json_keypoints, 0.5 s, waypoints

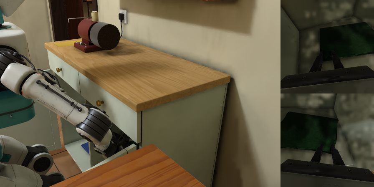R 496 -321 421, 65 -17 -74, -26 -97 -1, 35. L 553 -98 421, 74 -18 -65, -24 -97 0, 35. Camera -40 -1062 1226, 52 75 -41, 82 -57 1
{"right": {"points": [417.5, -300.8, 510.0, 503.0, -294.8, 421.7, 488.8, -347.5, 421.2]}, "left": {"points": [464.5, -75.9, 499.4, 546.5, -124.4, 421.5, 559.6, -71.1, 421.5]}}

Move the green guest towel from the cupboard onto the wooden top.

{"right": {"points": [419.6, -291.5, 507.0, 501.2, -297.3, 418.0, 493.8, -325.7, 417.9]}, "left": {"points": [461.8, -81.7, 496.9, 544.3, -121.9, 417.9, 553.1, -91.2, 417.9]}}
